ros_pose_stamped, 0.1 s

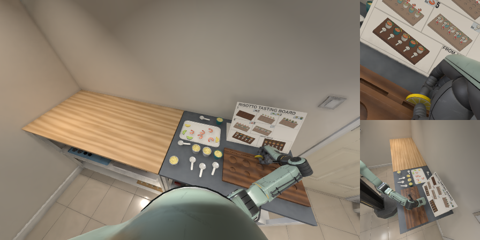R 600 -399 19, 6 18 -98, 100 -3 5, 1, tips 22 42 128, 24 71 131, 8 52 83, -13 49 74. Base. Camera 107 21 787, 66 18 -73, 26 -96 0
pose: {position: {x: 0.6003, y: -0.3985, z: 0.0188}, orientation: {x: -0.713, y: -0.695, z: -0.083, w: 0.044}}
gripper: {position: 0.0008}
thumb: {thumb_x: 0.0220, thumb_y: 0.0415, thumb_z: 0.1278}
index: {index_x: 0.0241, index_y: 0.0706, index_z: 0.1309}
middle: {middle_x: 0.0081, middle_y: 0.0522, middle_z: 0.0830}
ring: {ring_x: -0.0134, ring_y: 0.0490, ring_z: 0.0742}
base: {forward: 0.0000, left: 0.0000, turn_left: 0.000}

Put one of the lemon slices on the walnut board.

pose: {position: {x: 0.6003, y: -0.3987, z: 0.0226}, orientation: {x: -0.713, y: -0.695, z: -0.083, w: 0.044}}
gripper: {position: 0.0007}
thumb: {thumb_x: 0.0220, thumb_y: 0.0417, thumb_z: 0.1288}
index: {index_x: 0.0237, index_y: 0.0707, index_z: 0.1308}
middle: {middle_x: 0.0081, middle_y: 0.0519, middle_z: 0.0879}
ring: {ring_x: -0.0134, ring_y: 0.0485, ring_z: 0.0781}
base: {forward: 0.0001, left: 0.0000, turn_left: 0.000}
